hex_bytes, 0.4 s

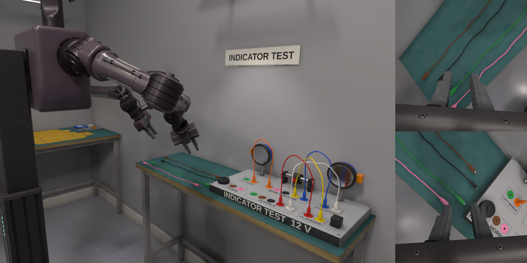R -17 327 1173, 36 81 47, 92 -40 -1, 27. L -224 316 1411, 54 79 29, -10 41 -91, 26. Base. Camera 1316, 0 21 98, 100 -1 0

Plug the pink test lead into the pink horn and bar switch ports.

72D7309E367F670280C214FE761998A0560FCFFBBE800800800
